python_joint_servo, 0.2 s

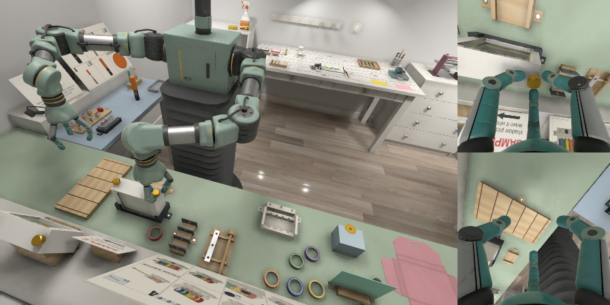R joints 101 61 -103 106 -119 101 14, 473 -351 189, 4 -1 -100, -100 1 -4, 85, tips 0 -51 147, 44 25 147, -43 25 146. L joints 84 13 -88 77 -130 108 162, 558 36 138, 0 0 -100, -69 72 0, 33, tips 0 24 147, 21 -12 147, -21 -12 147. Torso joints 414. Base. Camera 911 360 742, -71 -17 -68, -29 95 6
right.servo_j([1.761, 1.062, -1.800, 1.857, -2.078, 1.759, 0.249])
right.gripper.move(0.085)
right.move_thumb(0.000, -0.051, 0.147)
right.move_index(0.044, 0.025, 0.147)
right.move_middle(-0.043, 0.025, 0.146)
left.servo_j([1.472, 0.234, -1.537, 1.338, -2.273, 1.890, 2.833])
left.gripper.move(0.033)
left.move_thumb(0.000, 0.024, 0.147)
left.move_index(0.021, -0.012, 0.147)
left.move_middle(-0.021, -0.012, 0.147)
torso.move(0.414)
base.move(0.000, 0.000, 0.000)

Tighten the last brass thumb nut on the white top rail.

left.servo_j([1.476, 0.234, -1.542, 1.338, -2.267, 1.888, 2.807])
left.gripper.move(0.027)
left.move_thumb(0.000, 0.019, 0.147)
left.move_index(0.016, -0.009, 0.147)
left.move_middle(-0.017, -0.009, 0.147)
